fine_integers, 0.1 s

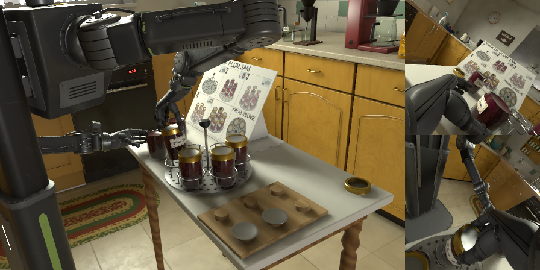R 303 -121 154, -2 -16 -99, -24 96 -15, 61, tips 12 5 106, 18 79 107, 3 78 105, -11 75 102, -23 78 90. L 338 66 56, 42 -89 -17, -90 -43 0, 81, tips 13 10 103, 18 -89 104, 3 -90 105, -11 -90 102, -24 -88 86. Base. Camera -354 -848 532, 68 62 -39, 65 -75 -7
30257,-12087,15383,3670,-30673,2456,6079,1245,517,10616,1803,7873,10711,287,7840,10535,-1081,7484,10246,-2346,7824,9017,33808,6565,5635,16815,-10661,14140,8060,1286,1021,10293,1803,-8942,10373,326,-8958,10548,-1102,-9000,10235,-2377,-8810,8562,0,0,0

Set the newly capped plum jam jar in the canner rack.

30262,-12105,15430,3805,-30655,2447,4524,1376,3904,10116,1708,6713,10812,427,6597,10458,-1080,7682,10246,-2301,7864,8976,33791,6575,5644,16817,-10660,14138,8060,1289,1026,10291,1806,-8942,10373,328,-8968,10547,-1100,-9011,10232,-2410,-8847,8515,-3,9,1
